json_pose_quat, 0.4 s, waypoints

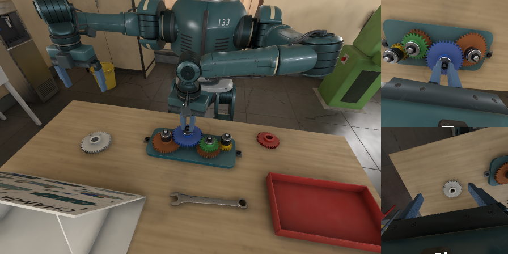R 366 -347 182, 0 0 -100, -1 100 0, 110. L 390 -11 82, -1 0 -100, -13 -99 0, 16. Base. Camera 822 56 502, -71 -10 -69, -16 99 3
{"right": {"position": [0.366, -0.347, 0.182], "rotation": [0.002, 0.004, -1.000, 0.002], "gripper": 0.110}, "left": {"position": [0.390, -0.011, 0.082], "rotation": [0.000, -0.998, 0.067, 0.005], "gripper": 0.016}, "base": [0.000, 0.000, 0.000]}

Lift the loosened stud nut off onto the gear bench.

{"left": {"position": [0.391, -0.011, 0.084], "rotation": [0.003, -0.937, -0.351, 0.000], "gripper": 0.010}}
